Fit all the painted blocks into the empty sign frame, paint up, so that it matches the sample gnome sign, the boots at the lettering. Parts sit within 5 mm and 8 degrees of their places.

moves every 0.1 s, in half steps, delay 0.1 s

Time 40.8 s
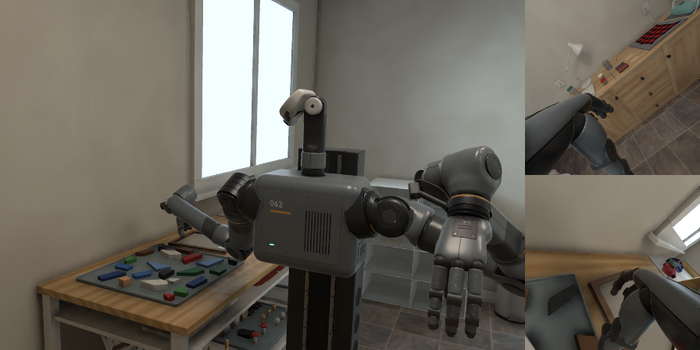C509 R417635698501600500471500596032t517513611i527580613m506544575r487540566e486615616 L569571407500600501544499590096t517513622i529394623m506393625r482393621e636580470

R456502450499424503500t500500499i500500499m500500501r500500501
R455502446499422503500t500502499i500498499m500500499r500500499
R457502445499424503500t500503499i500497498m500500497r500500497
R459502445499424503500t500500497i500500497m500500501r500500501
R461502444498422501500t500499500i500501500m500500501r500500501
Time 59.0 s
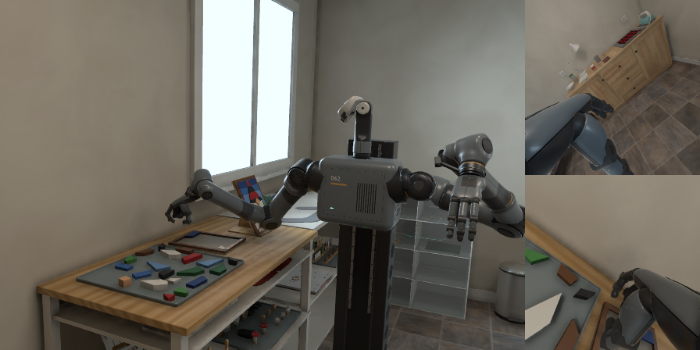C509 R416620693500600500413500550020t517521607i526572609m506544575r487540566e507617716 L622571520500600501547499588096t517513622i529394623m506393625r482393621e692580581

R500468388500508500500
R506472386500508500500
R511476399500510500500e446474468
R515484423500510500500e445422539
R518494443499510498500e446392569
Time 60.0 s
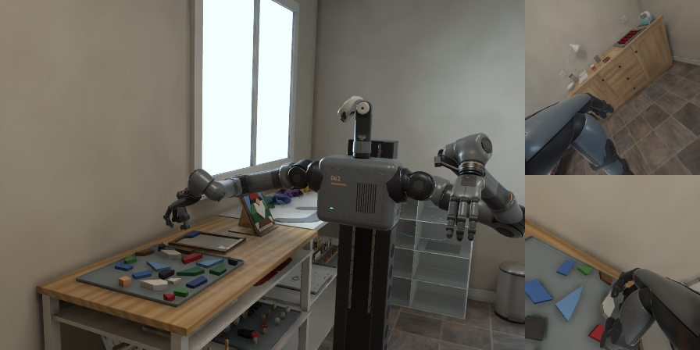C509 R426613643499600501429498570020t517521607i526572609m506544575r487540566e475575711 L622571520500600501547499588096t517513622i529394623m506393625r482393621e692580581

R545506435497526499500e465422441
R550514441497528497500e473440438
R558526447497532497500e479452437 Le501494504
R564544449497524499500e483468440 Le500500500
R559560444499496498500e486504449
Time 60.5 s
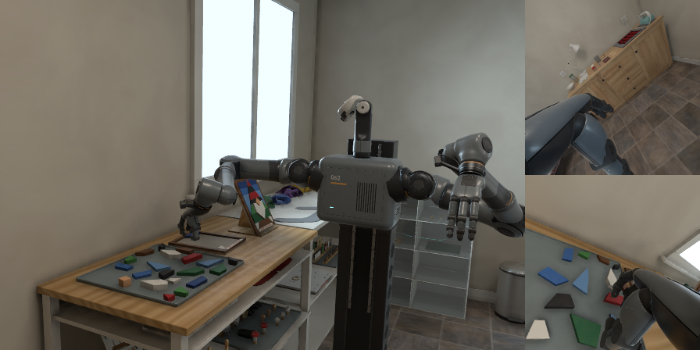C509 R441619627499600501449499586020t517521607i526572609m506544575r487540566e468561694 L622572520500600501547499588096t517513622i529394623m506393625r482393621e692580581

R554568435499472498500e491536456
R546568436499462498500e495552461
R535560443499462498500e498544468
R525546455497468499500
R519536467497476499500
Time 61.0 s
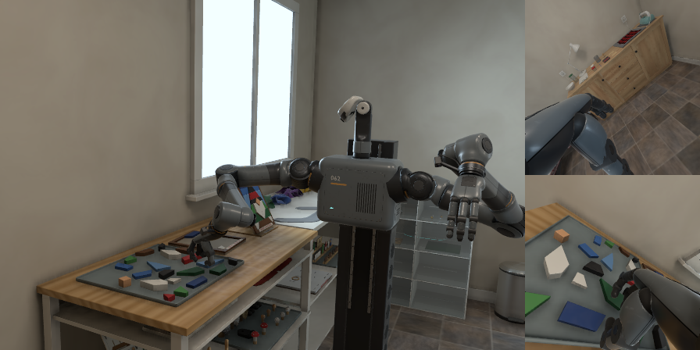C509 R452636612499600500426499567020t517521607i526572609m506544575r487540566e466571683 L622571520500600501547499588096t517513622i529394623m506393625r482393621e692580581

R512524482500486500500
R506514493
R499506498
hold
R500500500
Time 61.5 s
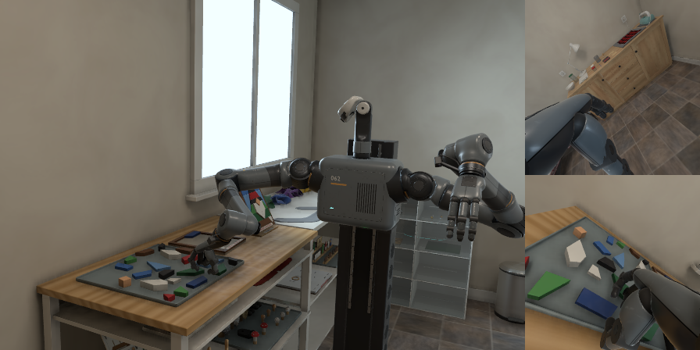C509 R453639609499600500422499563020t517521607i526572609m506544575r487540566e467574682 L622571520500600501547499588096t517513622i529394623m506393625r482393621e692580581

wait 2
R496504500497500499500
R490508497
R482516492
R477522490
R480526493
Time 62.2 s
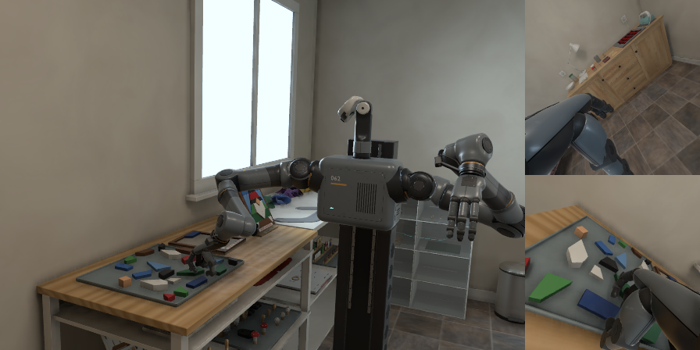C509 R450642608500600499422500563020t517521607i526572609m506544575r487540566e467575681 L622571520500600501547499588096t517513622i529394623m506393625r482393621e692580581

R490528496
R495520498
R498512501
hold
hold
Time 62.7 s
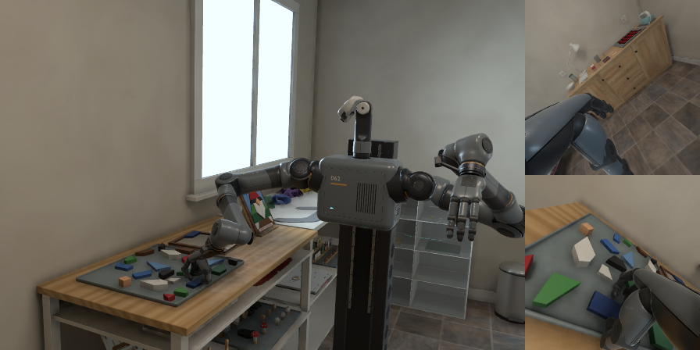C509 R448647607500600499422500563020t517521607i526572609m506544575r487540566e467577680 L622571520500600501547499588096t517513622i529394623m506393625r482393621e692580581

hold
Rt501505500i500495500
hold
Rt500504500
Rt500498500i500500501
Rt500500499i500498499m500500499r500500499
Rt501502499i500497498m500500497r500500497
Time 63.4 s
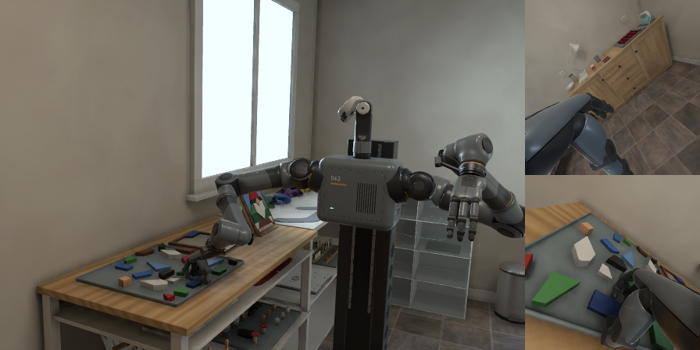C509 R448647607500600499422500563016t517523607i526568609m506544575r487540566e467577680 L622571520500600501547499588096t517513622i529394623m506393625r482393621e692580581

hold
Ri500497500m500500497r500500497
Rt500503500m500500497r500500497
Ri500496500m500500497r500500497
Rm500500497r500500497
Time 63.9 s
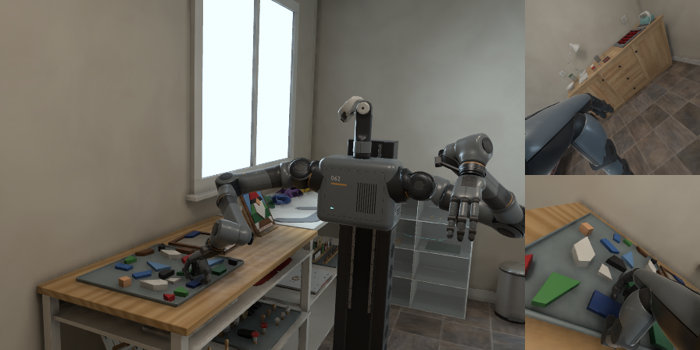C509 R448647607500600499422500563014t517524608i526567609m506544570r487540561e467577680 L622571520500600501547499588096t517513622i529394623m506393625r482393621e692580581

R500496500t500503499m500500497
R502486499502500499500
R498468501t501504499i500496499m500500497r500501499
R496448506
R485442532500498500500
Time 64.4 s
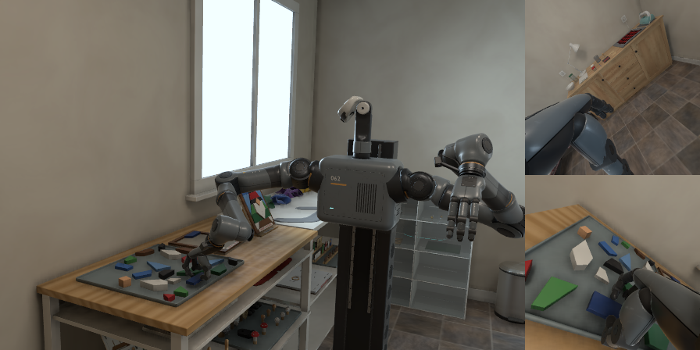C509 R448640607500600500422500563014t517525608i526567609m506544565r487541559e467574681 L622571520500600501547499588096t517513622i529394623m506393625r482393621e692580581

R467452567502494499500m500501500r500501499
R454466594501494497500
R448470607
R449472611500502500500
R451474610500506500500
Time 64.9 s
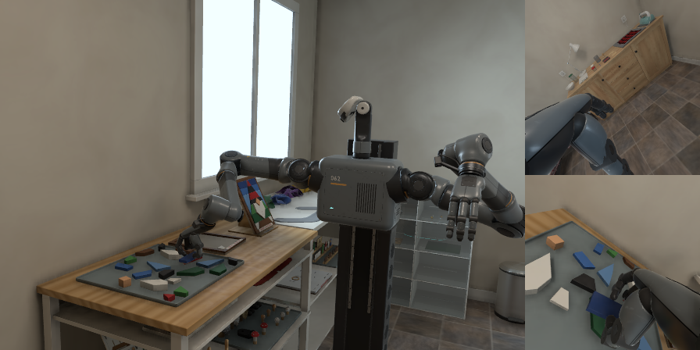C509 R436630632500600500420500560015t517525608i526567609m506545565r487542558e471551701 L622571520500600501547499588096t517513622i529394623m506393625r482393621e692580581

R453478609500510500500
R454480611500514500500
R455484615500512500500e550420523
R458488616
R463490618500498500500
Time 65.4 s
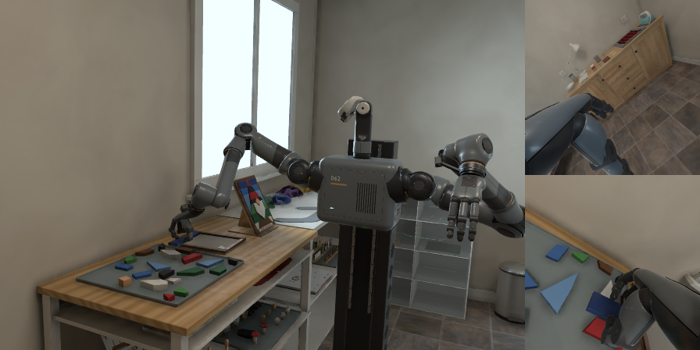C509 R423626663501600500425501567015t517525608i526567609m506545565r487542558e484526709 L622571520500600501547499588096t517513622i529394623m506393625r482393621e692580581

R468494618500492500500
R471498617501484502500
R475502620501476502500
R483512619500476500500
R491522618500480500500
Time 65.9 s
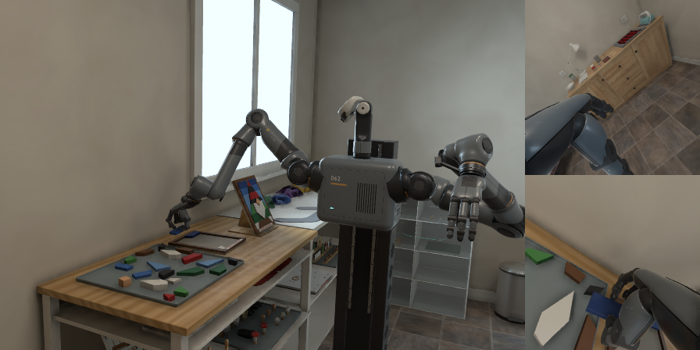C509 R416627696501600500416500554014t517525608i526567609m506545565r487542558e496514710 L622571520500600501547499588096t517513622i529394623m506393625r482393621e692580581

R497532611500488500500
R505538599
R509542581498502501500
R508542557498504501500
R504534533501504502500
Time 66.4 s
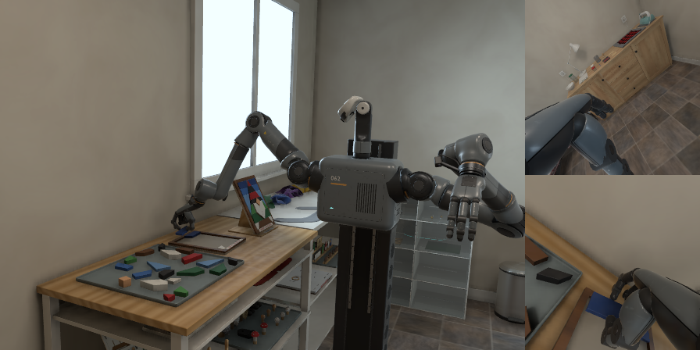C509 R417637720501600500413501550014t517525608i526567609m506545565r487542558e495519715 L622571520500600501547499588096t517513622i529394623m506393625r482393621e692580581

R503522512
R501512504
hold
hold
R500500500t500504498
hold
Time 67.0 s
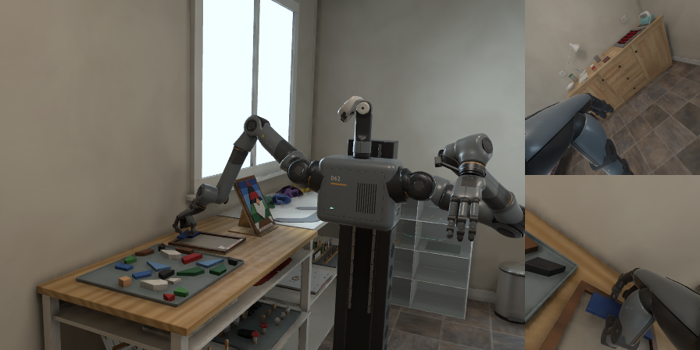C509 R417640722500600500414500551015t517525608i526567610m506545565r487542558e494521716 L622571520500600501547499588096t517513622i529394623m506393625r482393621e692580581

hold
hold
R499500498
R496500495500498500500
R495500493
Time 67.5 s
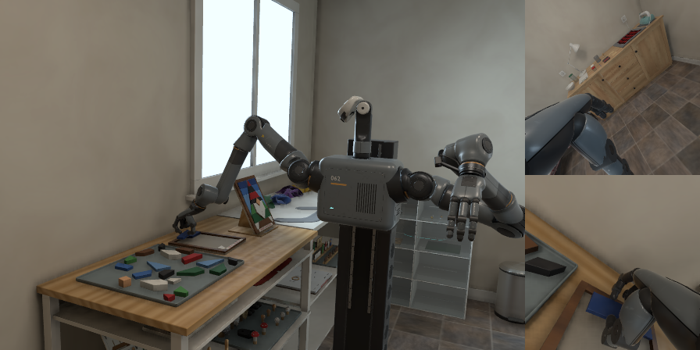C509 R417640722500600500414500551014t517525608i526567610m506545565r487542558e493521716 L622571520500600501547499588096t517513622i529394623m506393625r482393621e692580581

R496502491500498500500
R496502491500496500500
R494500491
R498502494
R499506498
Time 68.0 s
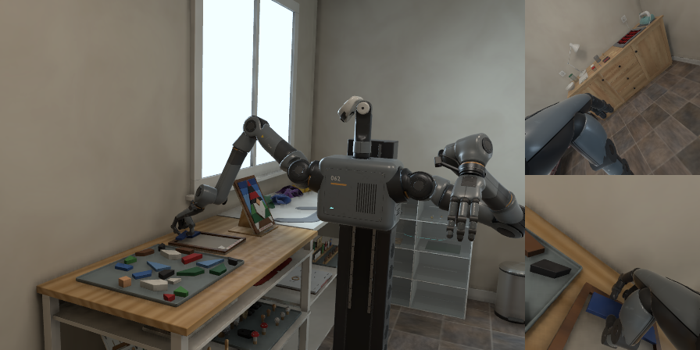C509 R416641720500600500413500549014t517525608i526567610m506545565r487542558e493522716 L622571520500600501547499588096t517513622i529394623m506393625r482393621e692580581

R500508500
R500508500
R500508500
R500506500
R500506500
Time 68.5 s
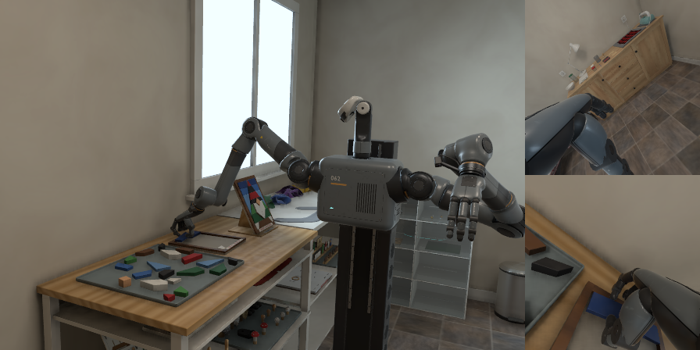C509 R416643720500600500413500549014t517525608i526567610m506545565r487542558e491523716 L622571520500600501547499588096t517513622i529394623m506393625r482393621e692580581

R500506500
R500506500
R500506500
R501508502
R501508502
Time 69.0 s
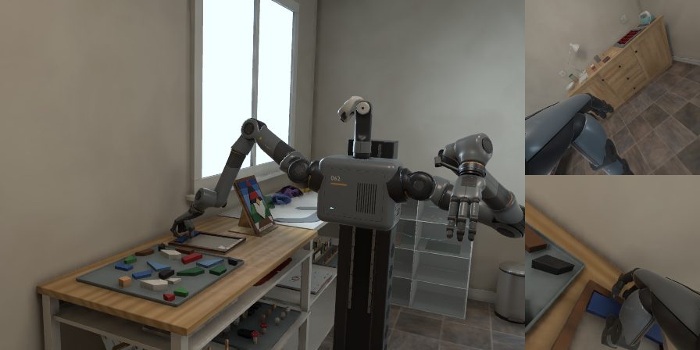C509 R416645719500600500413500549014t517525608i526567610m506545565r487542558e491525716 L622571520500600501547499588096t517513622i529394623m506393625r482393621e692580581

R498504501
R496502500
R491502499
R489500500
R491500499
